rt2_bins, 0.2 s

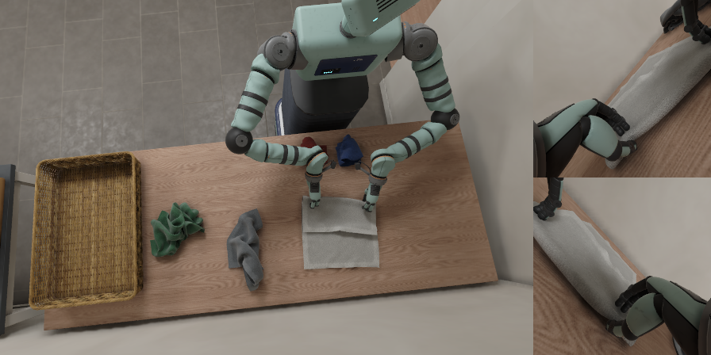R 535 -120 18, 22 -3 -98, 97 -10 22, 23, tips 13 21 104, 18 57 105, 3 57 105. L 570 84 18, 28 -6 -96, -94 19 -28, 18, tips 13 -25 104, 18 -54 105, 4 -55 105. Base. Camera 659 -306 1186, -20 1 -98, 9 100 -1

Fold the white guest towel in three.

0 129 128 128 127 119 128 215 129 136 126 128 123 127 128 126 127 129 128 128 127 119 128 243 129 118 125 128 134 126 128 130 127 128 128 128
